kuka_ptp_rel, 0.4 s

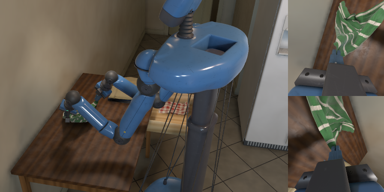R joints -39 24 104 -19 -101 -57, 550 72 977, 53 1 -85, 85 -4 53, 2. L joints 21 16 118 24 -104 -72, 564 310 989, 54 -21 -81, -78 -50 -38, 2. Torso joints 656. Base. Camera -596 1252 2041, 47 -70 -54, -82 -58 3

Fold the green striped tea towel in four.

R: PTP_REL {A1 1.99, A2 -2.76, A3 4.94, A4 -0.82, A5 0.75, A6 -4.40}
R: GRIP(1.3)
L: PTP_REL {A1 0.79, A2 -1.80, A3 1.73, A4 2.90, A5 0.42, A6 -0.85}
L: GRIP(1.5)
